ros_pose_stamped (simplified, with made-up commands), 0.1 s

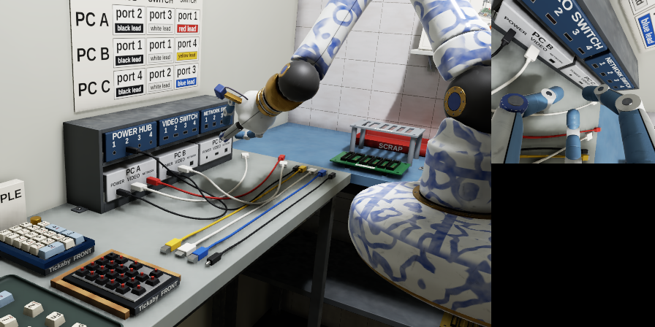R 551 -23 134, 78 -32 -55, -7 -90 42, 28, tips 0 -22 146, 19 11 147, -19 11 147. Base. Camera -35 862 383, 50 -82 -29, -84 -54 6
pose: {position: {x: 0.5513, y: -0.0229, z: 0.1342}, orientation: {x: 0.877, y: 0.062, z: 0.427, w: 0.210}}
gripper: {position: 0.0280}
thumb: {thumb_x: 0.0000, thumb_y: -0.0219, thumb_z: 0.1465}
index: {index_x: 0.0190, index_y: 0.0107, index_z: 0.1468}
middle: {middle_x: -0.0192, middle_y: 0.0112, middle_z: 0.1469}
base: {forward: 0.0000, left: 0.0000, turn_left: 0.000}

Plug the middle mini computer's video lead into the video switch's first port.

pose: {position: {x: 0.5415, y: -0.0811, z: 0.1469}, orientation: {x: 0.904, y: -0.030, z: 0.359, w: 0.229}}
gripper: {position: 0.0282}
thumb: {thumb_x: 0.0000, thumb_y: -0.0212, thumb_z: 0.1465}
index: {index_x: 0.0183, index_y: 0.0108, index_z: 0.1464}
middle: {middle_x: -0.0197, middle_y: 0.0119, middle_z: 0.1469}
